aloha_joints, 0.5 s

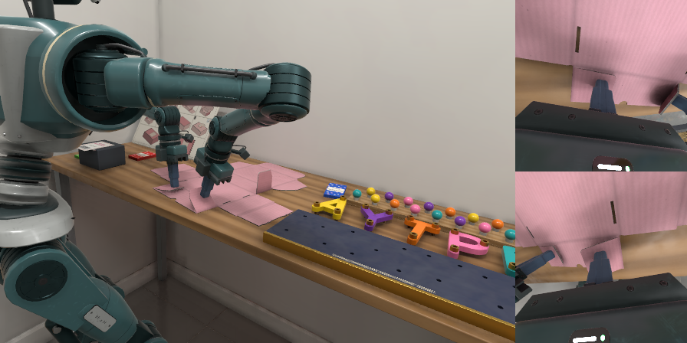R joints 93 51 -118 124 83 -48 71, 347 -127 41, 0 34 -94, 0 -94 -34, 0. L joints 71 29 -95 115 70 -75 87, 347 30 21, 0 -17 -98, 0 -98 17, 0. Torso joints 399. Base. Camera -203 -842 408, 69 65 -31, 70 -71 7
[1.240, 0.509, -1.653, 2.000, 1.218, -1.302, 1.518, 0.00, 1.621, 0.893, -2.066, 2.162, 1.454, -0.841, 1.247, 0.00, 0.399, 0.000, 0.000, 0.000]

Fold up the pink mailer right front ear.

[1.236, 0.509, -1.651, 1.983, 1.230, -1.296, 1.501, 0.36, 1.601, 0.648, -2.102, 2.086, 1.338, -0.945, 1.484, 0.00, 0.401, 0.000, 0.000, 0.000]
